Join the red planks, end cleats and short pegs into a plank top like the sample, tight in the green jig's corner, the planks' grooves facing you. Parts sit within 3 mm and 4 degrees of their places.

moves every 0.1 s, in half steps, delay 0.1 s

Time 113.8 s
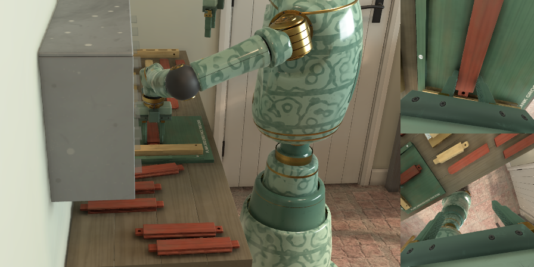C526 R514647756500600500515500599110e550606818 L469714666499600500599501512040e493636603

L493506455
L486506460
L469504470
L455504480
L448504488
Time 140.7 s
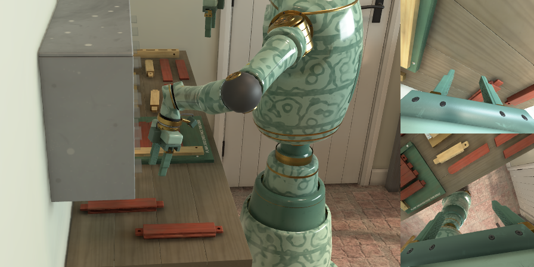C526 R515647755500600500515500599110e550606818 L475705603478597490541500409058e526624558

L466510380499540502500
L472508403499532502500
L481506430499524502500
L491502463
L497500486500504500500
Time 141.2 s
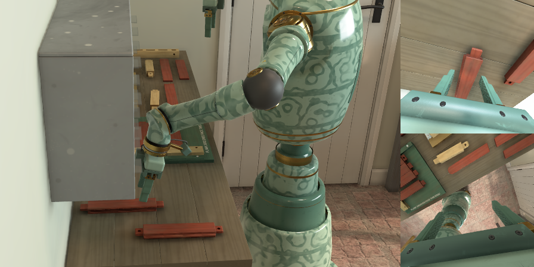C526 R514647755500600500515500599110e550606818 L468708578476597497513500401058e538619553

L500498500
hold
hold
hold
L501518503
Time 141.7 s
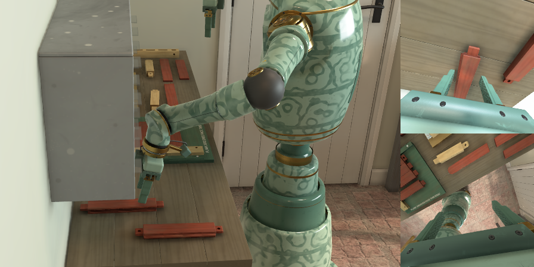C526 R514647755500600500515500599110e550606818 L468707578476597497512500401058e538619553

L501536506501500498500
L501542503
L502536501
L502520501
L502506501502500501476
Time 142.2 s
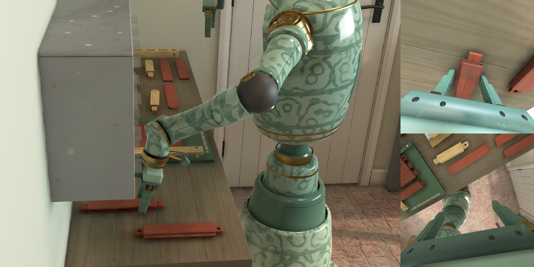C526 R514647755500600500515500599110e550606818 L468716578477597498512501401058e535622554

L500498500
hold
hold
L500494500
L502472501
L505450510500496500500
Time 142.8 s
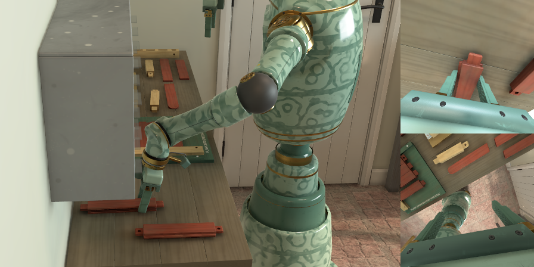C526 R514647755500600500515500599110e550606818 L468716578477597498512501401045e535622554

L518450553500486500500
L532464597498474499500
L536478624499466497500e461512515
L539486631501464498500e442520527
L541492632501462498500e427528538
